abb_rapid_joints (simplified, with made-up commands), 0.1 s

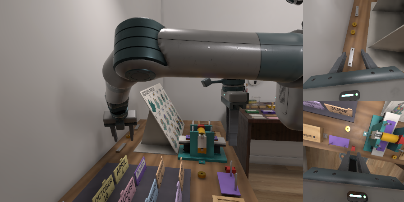R joints 102 -10 -94 124 -83 78 -62, 283 133 116, -1 0 -100, 24 -97 0, 28. L joints 98 33 -119 89 -70 31 -19, 730 85 52, 26 -53 -81, -90 -45 0, 60. Torso joints 662. Camera 281 793 363, 39 -90 -17, -92 -39 -3
T_ROB_R: MoveAbsJ [102.1,-9.8,-94.5,123.6,-83.3,78.0,-62.0], v10, fine, tool0;
T_ROB_R: g_MoveTo 27.6;
T_ROB_L: MoveAbsJ [98.3,32.7,-118.6,88.9,-70.0,31.0,-19.2], v10, fine, tool0;
T_ROB_L: g_MoveTo 60.1;
Set_torso [662.0];

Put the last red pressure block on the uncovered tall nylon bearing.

T_ROB_R: MoveAbsJ [98.8,-10.9,-99.2,123.8,-89.0,76.0,-60.3], v200, fine, tool0;
